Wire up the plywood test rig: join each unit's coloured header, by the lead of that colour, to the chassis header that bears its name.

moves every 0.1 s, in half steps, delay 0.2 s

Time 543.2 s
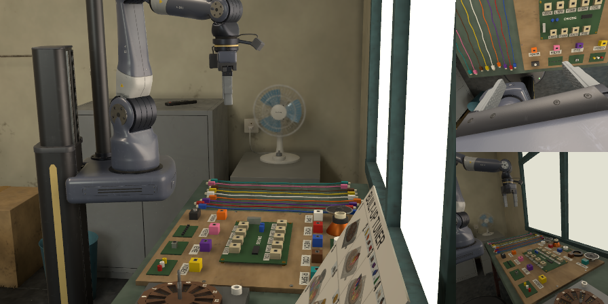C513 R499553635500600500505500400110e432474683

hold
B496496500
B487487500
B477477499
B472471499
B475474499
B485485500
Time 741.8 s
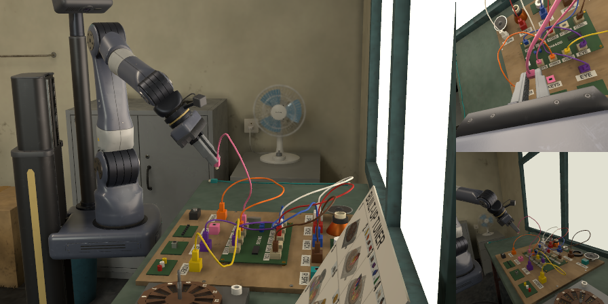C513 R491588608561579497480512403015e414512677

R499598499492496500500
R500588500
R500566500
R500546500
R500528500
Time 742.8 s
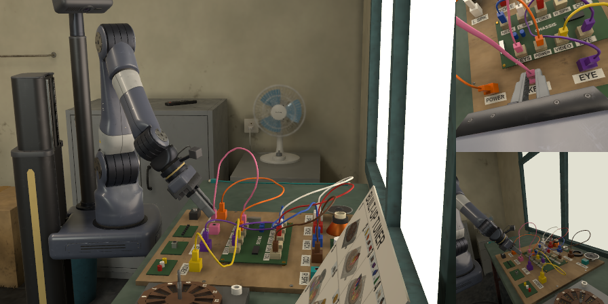C513 R489620605563577491485500401015e423513661

hold
hold
hold
hold
hold
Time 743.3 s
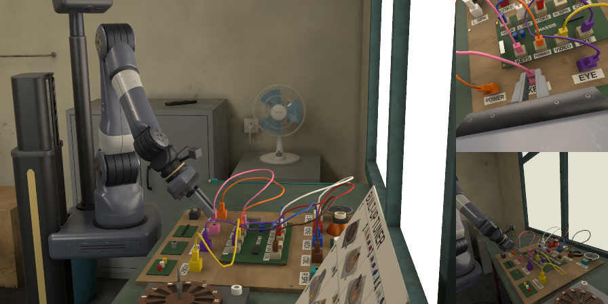C513 R489620605564576490485500401015e423513661

hold
hold
hold
hold
R501504501
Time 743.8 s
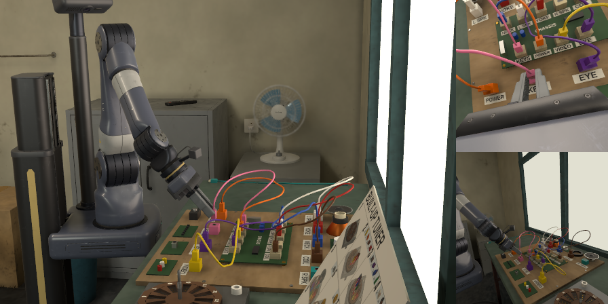C513 R489620605564576490485500401015e423513661

R503508503
R501510501
R500508500501500501500
R500508500
R500510500
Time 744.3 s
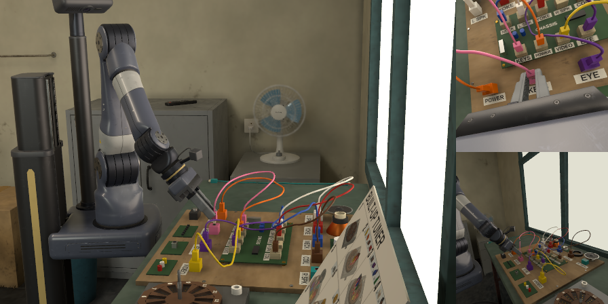C513 R489621606564576490485500401015e424513660

R500516500
R500522500
R500530500
R501534501
R500528500
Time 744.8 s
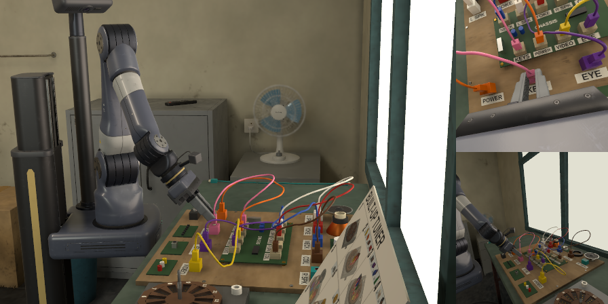C513 R489623606565576491485500401015e425513658

R500526500
R500518500
R500508500
R501502501
R500496500
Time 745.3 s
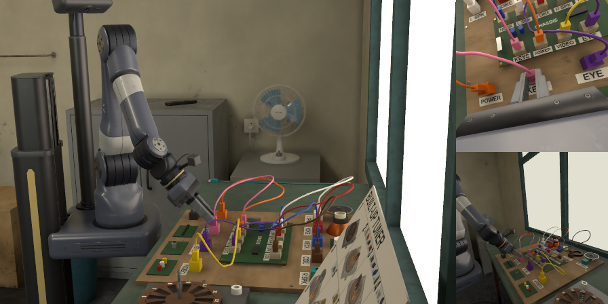C513 R489624606565575490485500401015e426514657

R500494500
hold
hold
R500494500499500499510
R500494500499500499509
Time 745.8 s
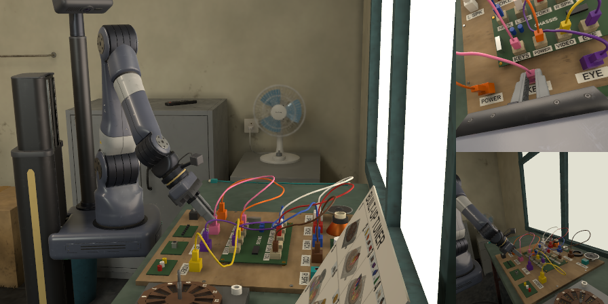C513 R489624606563577491485500401015e425514658

R499498501
hold
R496496501
R490488501
R476468504
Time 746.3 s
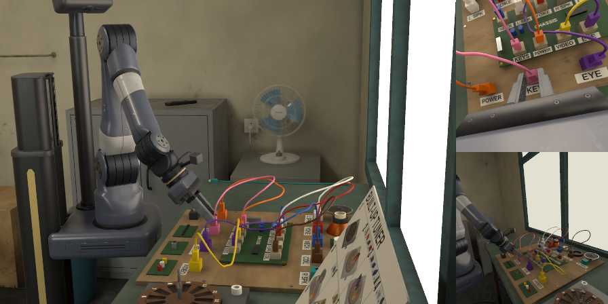C513 R489623606563577490485500401024e425513658

R457438507500500503500
R450412508503500509500
R455394507502500514500
R468398513504500521500
R487414521505500526500
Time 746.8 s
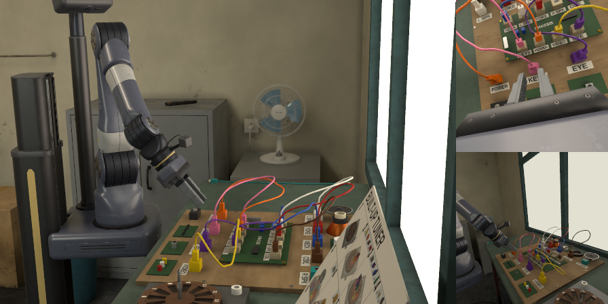C513 R481610607562578491485500401024e417512672

R504434543505500531500
R515454577506498536500
R519470605506498541500
R521482618507500545500
R523490624507500545500
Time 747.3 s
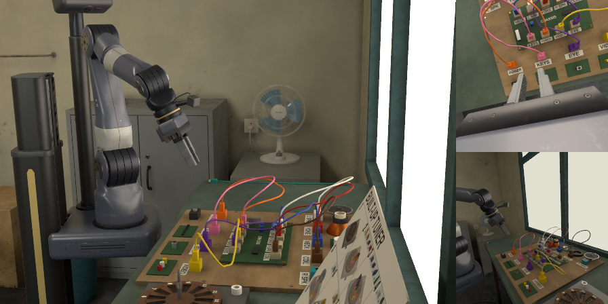C513 R478589617539592494485500401024e406514686

R524496628509498544500
R522500620512498533500
R521504610516498517500
R518504601512498510500
R517506591500500511500
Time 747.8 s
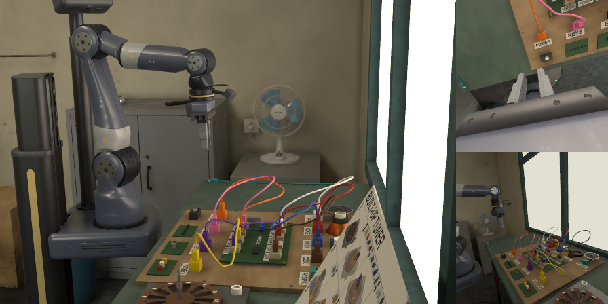C513 R484586650501600499486500401024e405513677

R518508595495498524500
R519510611502498542500
R523516624507500551500
R522520625510500546500
R519526625513500543500
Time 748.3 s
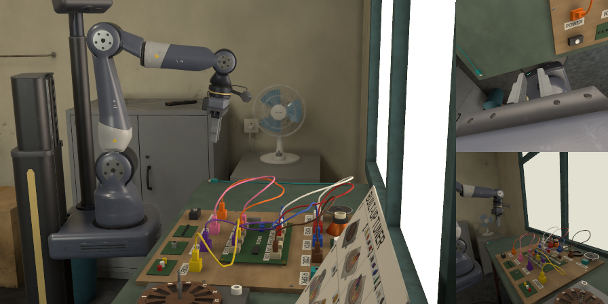C513 R489587678480598501486498401024e419512673

R516536625513502543500
R513546622511502541500
R509556618510502540500
R505570605510500534500
R500586593508500526500
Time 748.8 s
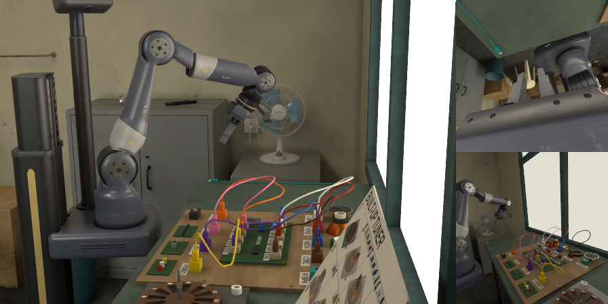C513 R495595711443582508486500401024e452520684

R494594575505502517500
R489592549504502510500
R488580528503500506500
R490562512500498506500
R491542505500498506500
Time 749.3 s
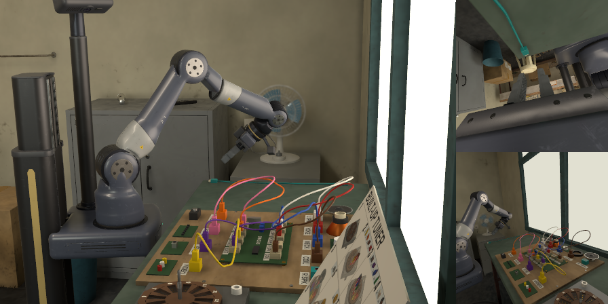C513 R494618734426567511486500401024e471535698

R496522501
R497508500
hold
hold
hold
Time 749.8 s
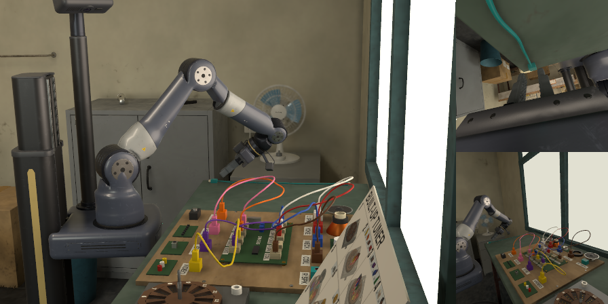C513 R493628736424564509487499401024e476540701

R493502496
R485508495501502501500
R479514498
R476518501
R477516502
R482514501
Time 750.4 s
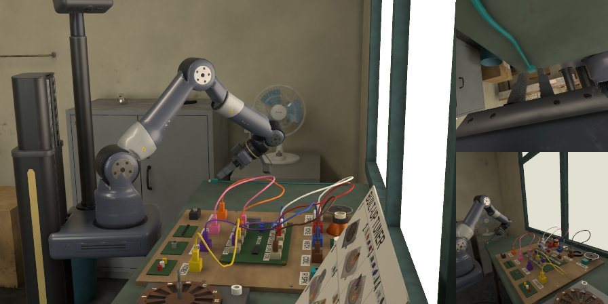C513 R490630736424564511486500401024e475539701

R489508500
R494504500
hold
hold
R499500499501500499476
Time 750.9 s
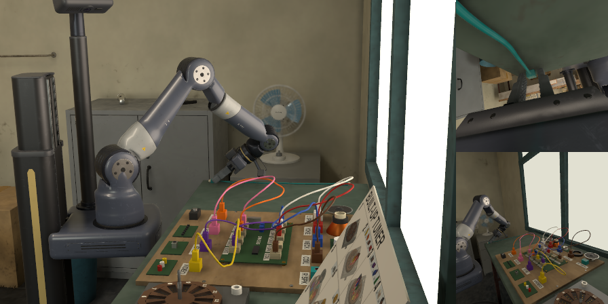C513 R486634736424564511486500401024e475539702

hold
hold
hold
hold
hold
R499490499
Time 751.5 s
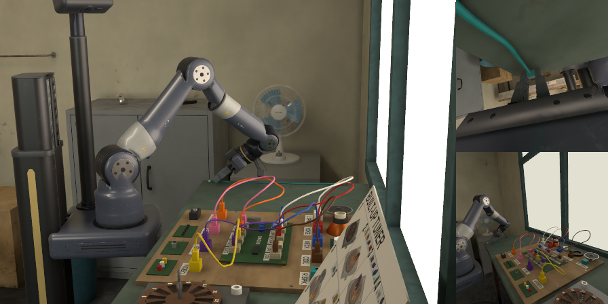C513 R486634736424564511486500401015e475539702

R499474499502502496500
R500440497502504490500
R506406497503506486500
R510384496503506483500
R514376495503506483500
R517374495503506480500
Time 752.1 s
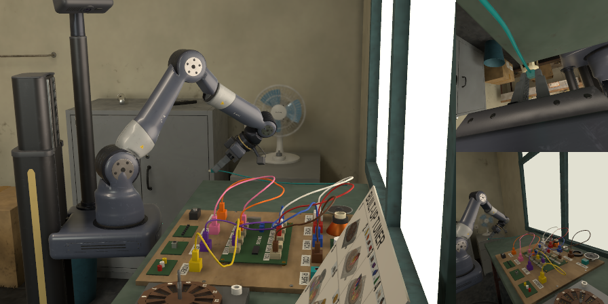C513 R487621736429569514484503401015e467531698

R520376495504506477500
R522378488501504475500
R525384474498502472500
R527402447498502469500
R531422416497500467500
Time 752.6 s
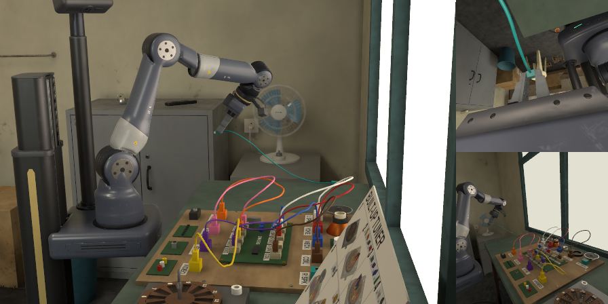C513 R492587735446582519480509402015e450520688

R531450396491498467500
R532470385488498467500
R529486376487498468500
R528496375487498471500
R526506373487496474500
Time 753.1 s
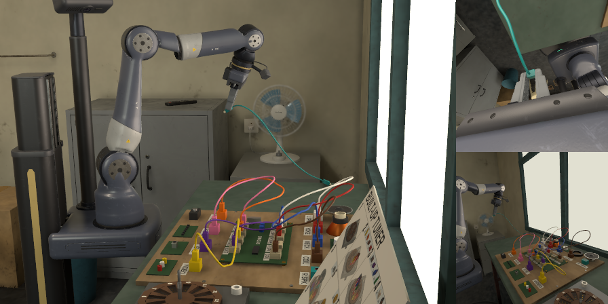C513 R501568712473595514483509402015e435514679

R526512373487498477500
R525518375489498480500
R525522375491498481500
R524524373491500481500
R524526373494500479500
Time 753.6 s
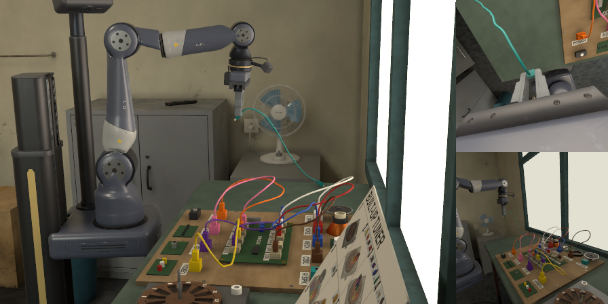C513 R508569677496600503486503401015e426512673

R525528375494500476500
R524532373494500473500
R522532375495500469500
R524532376495500469500
R525532378495500469500
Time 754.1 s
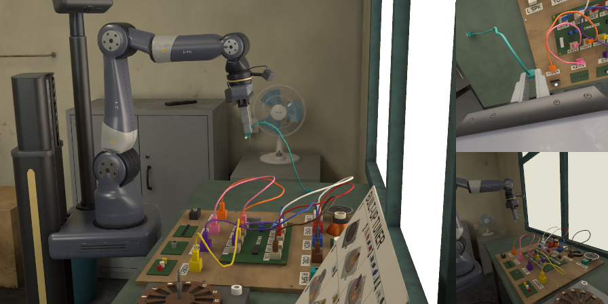C513 R514576643517599498486500401015e424512670

R525534378495502466500
R522534378494502467500
R522538375495500469500
R524540376495500472500
R522544378496502476500
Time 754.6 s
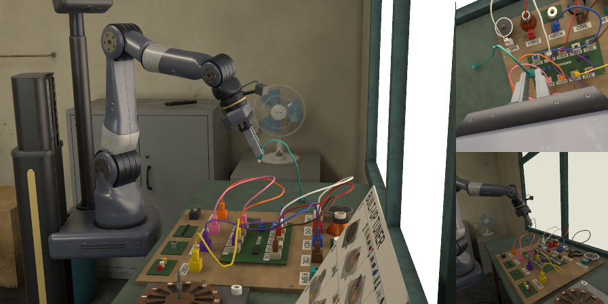C513 R520584610545589494486501401015e428513664

R522546386496502481500
R520552396496500487500
R514560424499500493500
R508568456
R503574483500502497500
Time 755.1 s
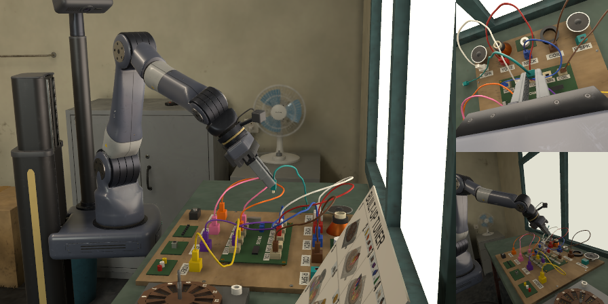C513 R526596578562578492486500401015e440520644

R500578497
R500568500
R500552500
R499532501
R499514501
